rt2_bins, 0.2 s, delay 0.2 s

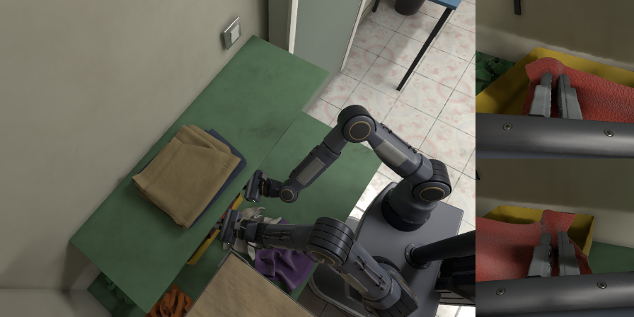R 667 76 985, 95 23 -19, 24 -97 0, 7. L 677 241 985, 96 20 -19, 21 -98 0, 8. Base. Camera 374 346 2070, 26 -31 -91, -88 -47 -10

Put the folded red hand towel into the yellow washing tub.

0 145 137 127 127 130 129 240 146 138 127 127 130 129 238 128 128 128
